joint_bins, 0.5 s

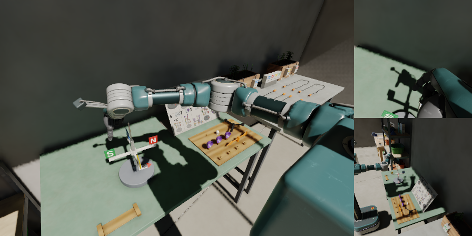R joints 85 -1 -84 72 44 -79 91, 642 188 279, 9 20 -98, 98 -21 4, 37, tips 15 13 124, 15 85 125, 6 43 74, -10 40 66, -21 39 59. Torso joints 731. Base. Camera 88 270 683, 67 -49 -56, -58 -81 2

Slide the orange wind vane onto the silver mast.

139 169 139 167 133 83 166 60 128 129 128 128 122 128 128 128 128 128 128 129 128 128 128 127 128 128 128
